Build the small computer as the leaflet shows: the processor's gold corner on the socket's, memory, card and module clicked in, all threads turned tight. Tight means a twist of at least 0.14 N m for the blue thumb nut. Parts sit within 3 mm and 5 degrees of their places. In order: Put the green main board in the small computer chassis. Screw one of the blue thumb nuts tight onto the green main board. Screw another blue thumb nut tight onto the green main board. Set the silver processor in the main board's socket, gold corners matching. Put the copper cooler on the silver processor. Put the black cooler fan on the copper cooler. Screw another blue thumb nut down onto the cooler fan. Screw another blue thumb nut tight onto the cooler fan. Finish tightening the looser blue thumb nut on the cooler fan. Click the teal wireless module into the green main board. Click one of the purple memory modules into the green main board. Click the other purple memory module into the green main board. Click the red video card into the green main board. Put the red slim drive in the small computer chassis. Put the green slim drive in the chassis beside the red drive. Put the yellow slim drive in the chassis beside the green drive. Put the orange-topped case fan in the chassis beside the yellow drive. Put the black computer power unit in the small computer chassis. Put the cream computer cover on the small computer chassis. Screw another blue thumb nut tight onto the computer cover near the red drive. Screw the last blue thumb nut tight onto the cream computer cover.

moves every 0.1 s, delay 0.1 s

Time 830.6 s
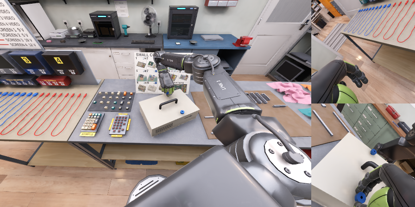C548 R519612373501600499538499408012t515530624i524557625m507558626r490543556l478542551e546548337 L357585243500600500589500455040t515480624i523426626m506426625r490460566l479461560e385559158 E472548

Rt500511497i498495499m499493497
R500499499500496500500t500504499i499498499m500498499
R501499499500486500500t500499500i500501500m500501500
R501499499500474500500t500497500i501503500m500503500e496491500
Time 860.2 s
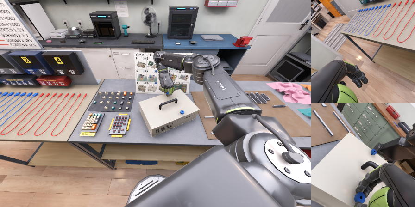C548 R519612373500600499539499408013t514530624i524558626m506558625r490543556l478542551e546548336 L357585243500600500589500455040t515480624i523426626m506426625r490460566l479461560e385559158 E472548

R501499498501497500500t500499500i500501500m500501500
R501499499501489500500t500497500i500503500m500503500
R501499499500479500500t500495500i500505500m500505500
R501499499500470500500t501494500i500510500m500510500r500498503l500498504e497490500
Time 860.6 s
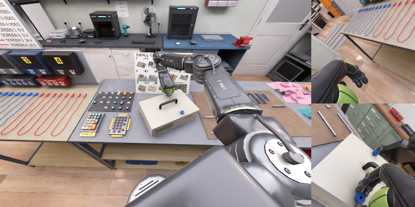C548 R519612373500600500550500413017t514528624i524560626m506560625r490543556l478542551e546547337 L357585243500600500589500455040t515480624i523426626m506426625r490460566l479461560e385559158 E472548

R502499500500463500500t501498500m500507500r500499503l500499503
R502499500500461500500t501501500i499504500r500498506l501498506
R502499500500461500500r500499504l501500503
R502499500500465500500l500500503
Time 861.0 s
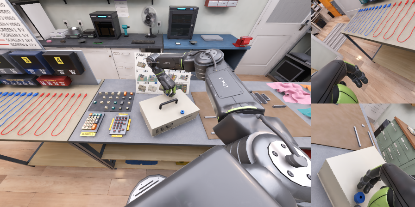C548 R519612373500600499588500453028t514525624i524568626m506568625r490541561l478540556e549542336 L357585243500600500589500455040t515480624i523426626m506426625r490460566l479461560e385559158 E472548

R502499500500472500500r500500502l500500502
R501499500500484500500r500500502
Rr500500502
Rr500500502l501500501
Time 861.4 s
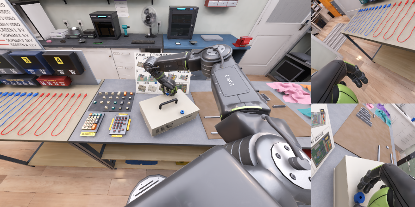C548 R519612374500600499599500486027t515525624i523568626m506568625r490541564l478540558e551540336 L357585243500600500589500455040t515480624i523426626m506426625r490460566l479461560e385559158 E472548

hold
Rt500504500i500495500m501495500l501499501
hold
Rt500504500i500494500m500495500
Rt500501500i500494500m500495500
